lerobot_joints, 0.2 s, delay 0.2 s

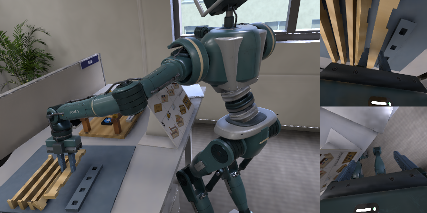R joints 89 43 -80 130 -84 98 -93, 327 -133 209, 0 0 -100, 0 -100 0, 110. L joints 96 115 -111 84 78 -78 -69, 142 711 71, -15 13 -98, -66 -75 0, 27. Torso joints 349. Base. Camera -617 766 605, 77 -48 -43, -56 -82 -9
{"right_j1.pos": 89.3, "right_j2.pos": 43.5, "right_j3.pos": -79.9, "right_j4.pos": 129.6, "right_j5.pos": -84.2, "right_j6.pos": 97.7, "right_j7.pos": -93.5, "right_grip.pos": 100, "left_j1.pos": 96.2, "left_j2.pos": 115.3, "left_j3.pos": -110.7, "left_j4.pos": 83.7, "left_j5.pos": 77.7, "left_j6.pos": -78.3, "left_j7.pos": -69.4, "left_grip.pos": 24, "t1.pos": 349.1, "forward.pos": 0.0, "left.pos": 0.0, "turn_left.pos": 0.0}

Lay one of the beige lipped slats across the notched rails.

{"right_j1.pos": 89.3, "right_j2.pos": 43.5, "right_j3.pos": -79.9, "right_j4.pos": 129.6, "right_j5.pos": -84.3, "right_j6.pos": 97.7, "right_j7.pos": -93.5, "right_grip.pos": 100, "left_j1.pos": 96.4, "left_j2.pos": 115.7, "left_j3.pos": -109.6, "left_j4.pos": 84.8, "left_j5.pos": 75.5, "left_j6.pos": -76.0, "left_j7.pos": -65.4, "left_grip.pos": 15, "t1.pos": 349.2, "forward.pos": -0.1, "left.pos": 0.0, "turn_left.pos": 0.0}
